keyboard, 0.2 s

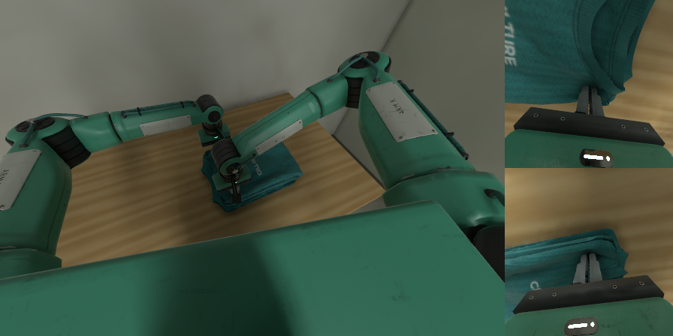R -63 559 258, 0 100 0, -91 0 -41, 4. L -146 559 441, -4 100 -3, -91 -5 -41, 4. Base. Head -10 57. Camera 632, 0 84 54, 100 0 0

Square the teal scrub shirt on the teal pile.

R> z3 L> f1 z3
